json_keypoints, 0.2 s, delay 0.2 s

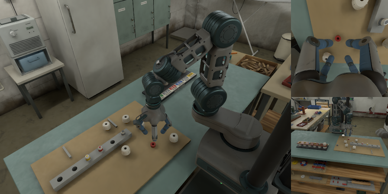R 352 218 101, 0 -1 -100, 70 -71 1, 57, tips 0 -38 157, 38 0 157, 0 38 157, -38 0 157. Base. Camera -38 634 771, 56 -53 -64, -72 -69 -4
{"arm": {"points": [351.5, 219.3, 220.7, 324.6, 245.7, 100.5, 378.6, 191.2, 100.9], "thumb": [0.0, -38.2, 157.2], "index": [37.9, 0.0, 157.4], "middle": [0.0, 37.6, 157.3], "ring": [-37.5, 0.0, 157.0]}, "base": [0.0, 0.0, 0.000]}

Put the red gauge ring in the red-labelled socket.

{"arm": {"points": [346.0, 233.4, 189.5, 318.6, 261.1, 69.6, 372.9, 206.2, 69.3], "index": [38.5, 0.0, 157.4], "middle": [0.0, 38.4, 157.5], "ring": [-38.2, 0.0, 156.9]}, "base": [0.1, 0.0, 0.000]}
